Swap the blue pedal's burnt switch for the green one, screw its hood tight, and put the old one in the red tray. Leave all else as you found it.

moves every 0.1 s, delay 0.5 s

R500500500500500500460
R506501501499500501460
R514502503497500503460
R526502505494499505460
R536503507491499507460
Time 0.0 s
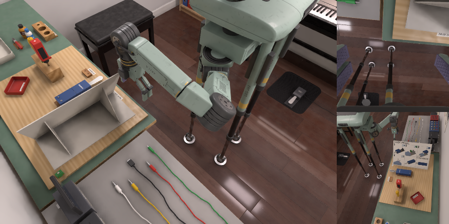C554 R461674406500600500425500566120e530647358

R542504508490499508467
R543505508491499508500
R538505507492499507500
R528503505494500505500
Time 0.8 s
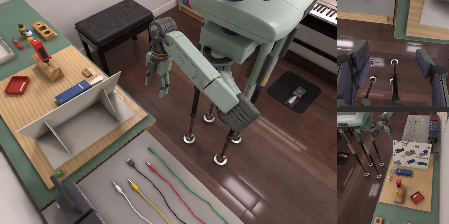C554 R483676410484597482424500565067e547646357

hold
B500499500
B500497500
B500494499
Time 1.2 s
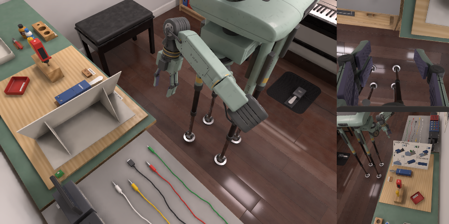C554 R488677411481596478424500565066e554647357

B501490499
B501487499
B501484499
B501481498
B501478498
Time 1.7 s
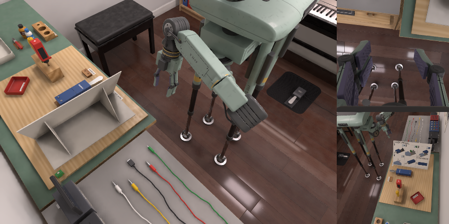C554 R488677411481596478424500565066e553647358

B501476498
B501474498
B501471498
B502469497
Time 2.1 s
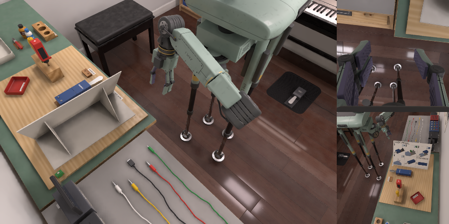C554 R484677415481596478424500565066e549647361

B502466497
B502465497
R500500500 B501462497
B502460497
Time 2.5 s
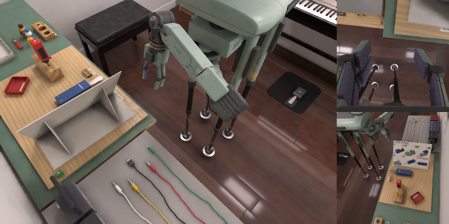C554 R475677422481596478424500565066e540647368

B502459497
B502458496
B502457496
B502457496
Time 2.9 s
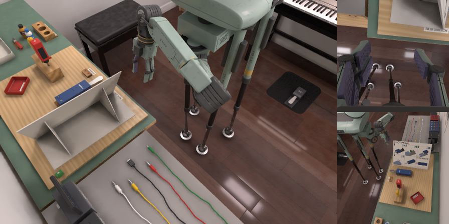C554 R463677432481596478425500566066e527647377

B502456497
B502456497
B502455496
B502456496
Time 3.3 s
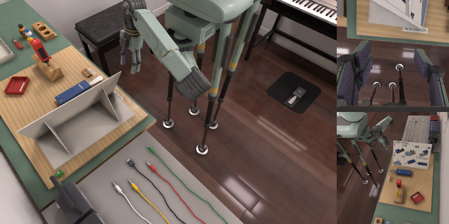C554 R449677445480596479426500567066e512647389

B502455496
B502455496
B502457496
B502458497
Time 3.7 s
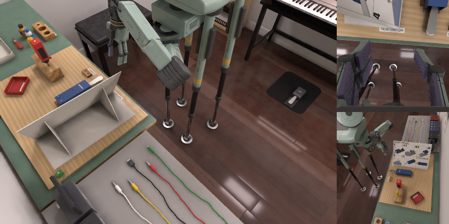C554 R433677458480596479426500568066e496647402

B502459497
B502461497
B502462496
B502463497
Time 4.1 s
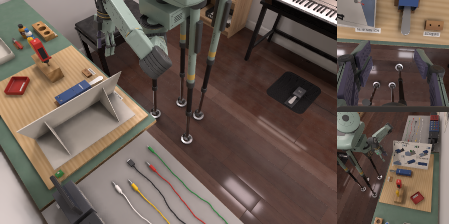C554 R417677473480596479427500569066e480647416

B502465497
B502467497
B501470497
B501472498
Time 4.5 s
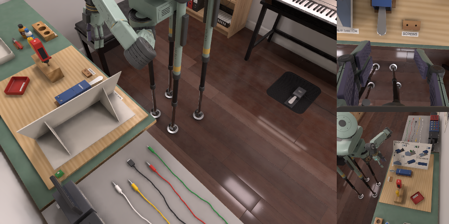C554 R403677486480596479428500569066e465647428

B501475498
B501477498
B501481498
B501483499
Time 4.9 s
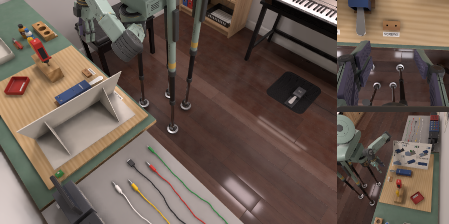C554 R391677497480596479429500570066e452647439

B501486499
B501490499
B500493499
B500495500
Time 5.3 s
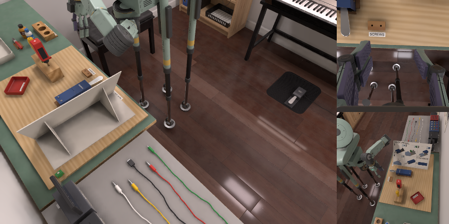C554 R382677505480596479429500570066e443647447

hold
hold
hold
hold
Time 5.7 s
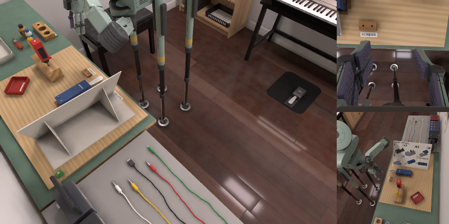C554 R378677510479596479429500571066e438647451

hold
R494505495499500501500e508497502
R488511490e514495503
R482516485498500502500e508501500
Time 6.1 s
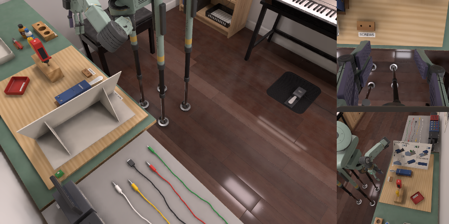C554 R377677511479596480429500571066e437647452

R476520480497500503500e500509496
R474522478497501503500e497513494
R475522479497501503500
R479518484498500503500
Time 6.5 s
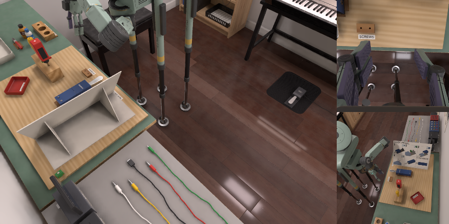C554 R375679509479595479429500571066e439646452

R486512489498500502500
R493505494
hold
R500500500500500501500
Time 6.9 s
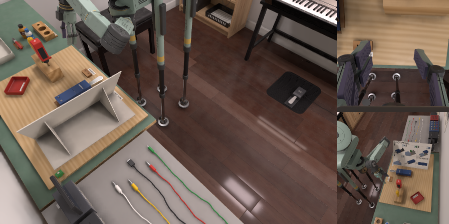C554 R365687501476594476430500571066e440649451

hold
R499501499
R497506494
R494512487499500501500
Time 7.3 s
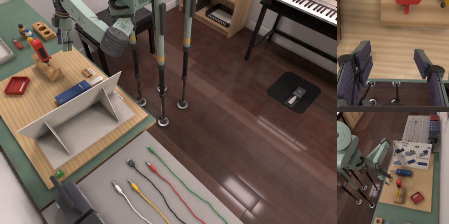C554 R360692496474593474430501571066e438652450

R491518480498501503500
R488521477498501503500
R487516478498501502500
R487510482
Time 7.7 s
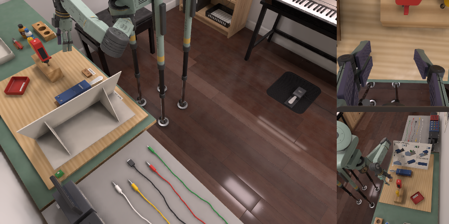C554 R359692496473593474430500571066e439653450

R490504488499500501500
R492501491
R493500493
R494500494
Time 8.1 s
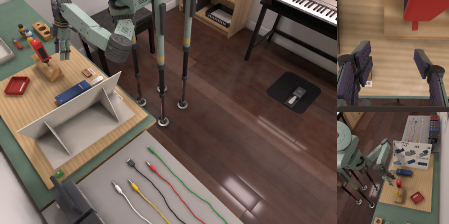C554 R355700487470591472431500572066e442659448

R496500496
hold
hold
R501495502
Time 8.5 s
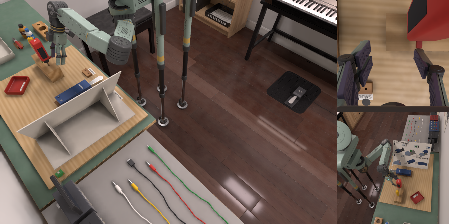C554 R351702482469591471431500572066e442661447

R503490504
R505485507
R505483508502500499500
R499484513505500495500
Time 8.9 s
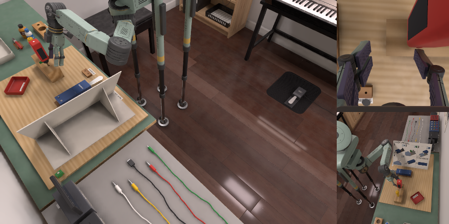C554 R349702481469591471431500572066e441661447

R492487516508500491500
R486491516509500490500
R484493511509500491500
R481496498506500494500
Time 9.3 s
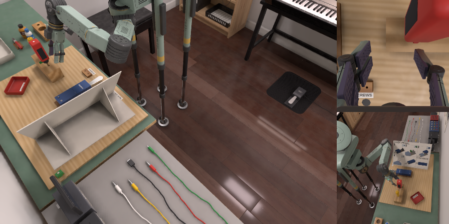C554 R351697483469591471431499572066e441659448

R478498486503500497500
R479500482
R482500483
R489500489
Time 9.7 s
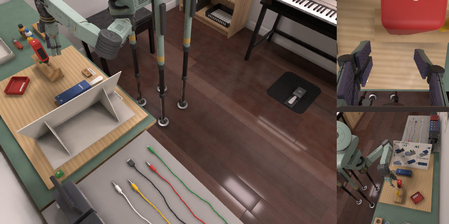C554 R347692489481596482431500572066e432654449

hold
hold
R501500500500500500466
hold
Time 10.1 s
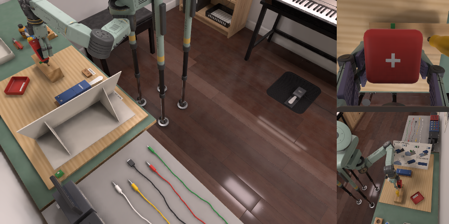C554 R338691484486598486430500572066e424654450

hold
hold
hold
hold
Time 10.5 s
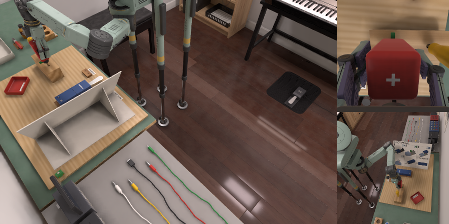C554 R336691482485598486431500572066e423655450

hold
hold
hold
hold
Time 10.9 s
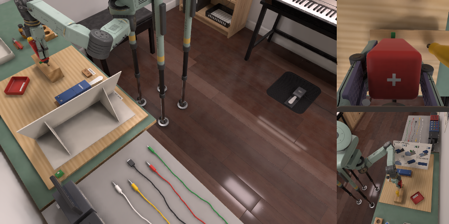C554 R336691482485598486431500572042e423655450

R499490500
R499479500
R500467500499500501500
R500460500
R499465500
R499476500
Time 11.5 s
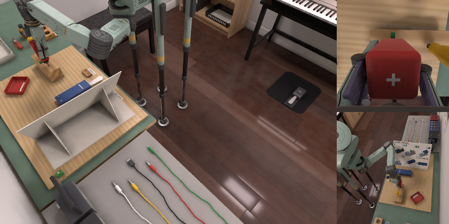C554 R336691482485598486431500572042e423655450

R500488500
R500496500
hold
hold
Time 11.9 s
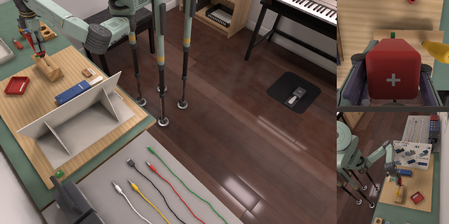C554 R336678482485598486431500572042e422649453

R505498492500499500500
R509497482500498500500
R515498471500498500500
R519500463500497500500
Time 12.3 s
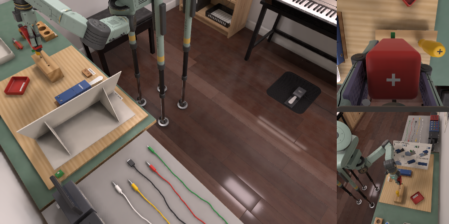C554 R336672482485598486431500572042e421646454

R521501459500497500500
R521502459500497500500e530504498
R522502458500496500500e533497502
R521501458500496500500e528498502
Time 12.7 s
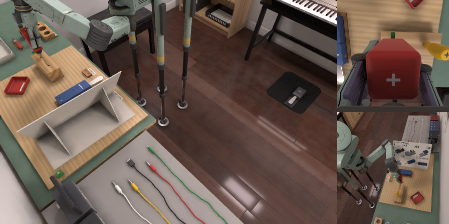C554 R338672477485598486429500571042e423646453

R521500458499497500500e522506499
R521501458499497500500e519508499
R520502462500497500500
R516503469500497500500
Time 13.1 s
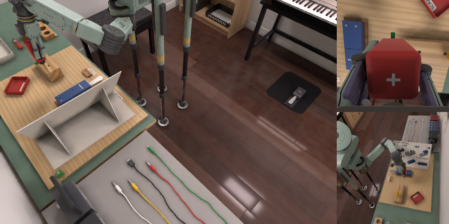C554 R347673459486598486426499567042e436650451

R510507481
R504510493
R501506499
R500501501
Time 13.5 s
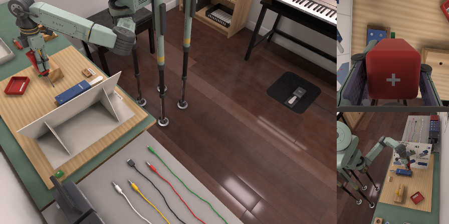C554 R357674440486598485423499564042e446651451

hold
hold
R499504501
R499509501
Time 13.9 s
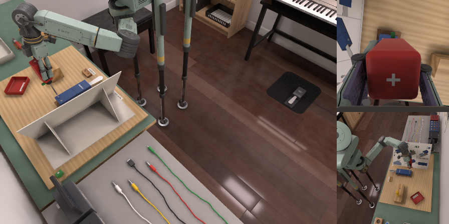C554 R360677433487598485422499562042e450655450

R500511500e504501500
R500509500e505497502
R500505501
hold
hold
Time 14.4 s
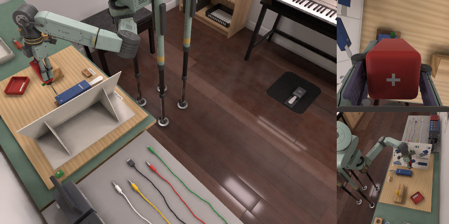C554 R360679433487598485422499562042e450655450

hold
hold
hold
hold
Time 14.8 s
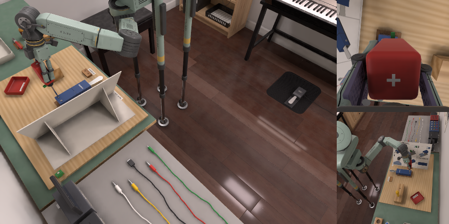C554 R360681434486598484422499562042e452655451

hold
hold
hold
hold
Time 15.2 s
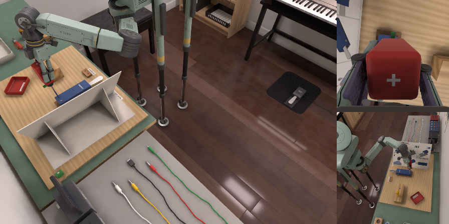C554 R360681433486598484422499562042e452655451

hold
R500504500
hold
hold
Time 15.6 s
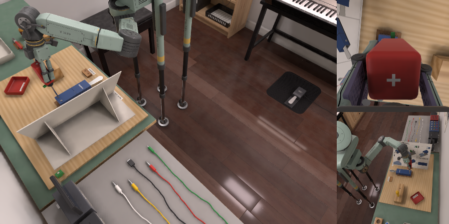C554 R360681433486598484422499562042e452655451

hold
hold
R499504499
hold
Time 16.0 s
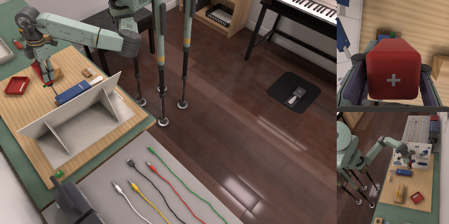C554 R360680434486598484422499562042e452654451

R500504500
hold
R500504500
hold
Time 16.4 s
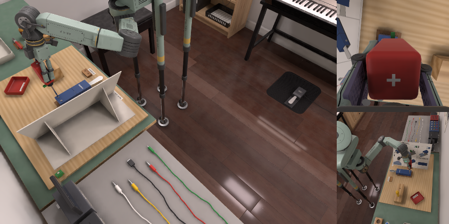C554 R360680434486598484422499562042e452654451

hold
hold
R500504500
hold
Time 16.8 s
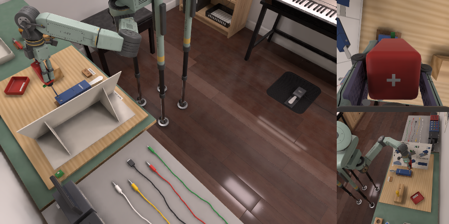C554 R360680433486598484422499562042e452654451

hold
hold
hold
hold
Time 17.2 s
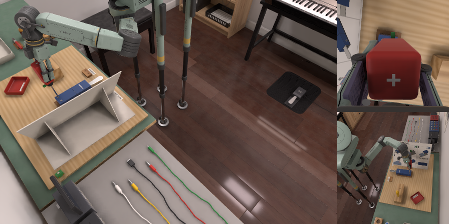C554 R360680433486598484422499562042e452654451

hold
hold
hold
hold
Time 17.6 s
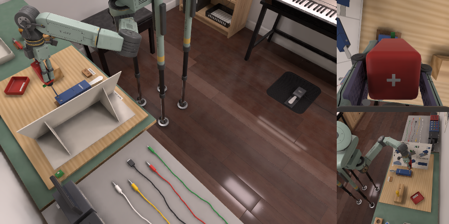C554 R360680434486598484422499562042e452654451

hold
hold
hold
hold
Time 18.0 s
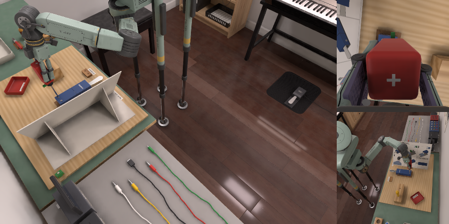C554 R360680434486598484422499562042e452654451

hold
hold
hold
hold
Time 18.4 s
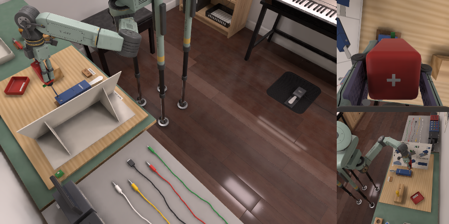C554 R360680434486598484422499562042e452654451

hold
hold
hold
hold
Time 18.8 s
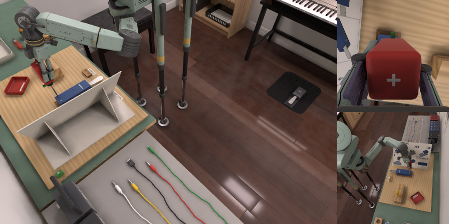C554 R360680434486598484422499562042e452654451

hold
hold
hold
hold
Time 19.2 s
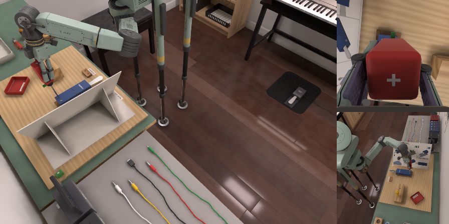C554 R360680434486598484422499562042e452654451

hold
hold
hold
hold
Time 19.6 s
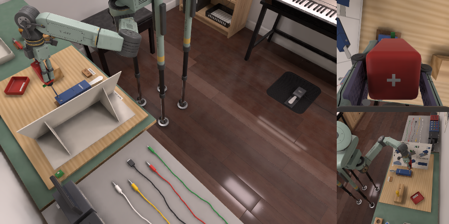C554 R360680434486598484422499562042e452654451

hold
hold
hold
hold
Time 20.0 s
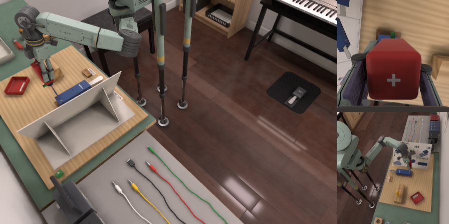C554 R360680434486598484422499562042e452654451

hold
hold
hold
hold
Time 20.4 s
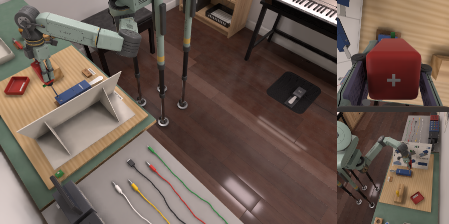C554 R360680434486598484422499562042e452654451

hold
hold
hold
hold
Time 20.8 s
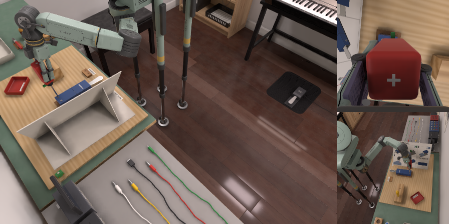C554 R360680434486598484422499562042e452654451

hold
hold
hold
hold
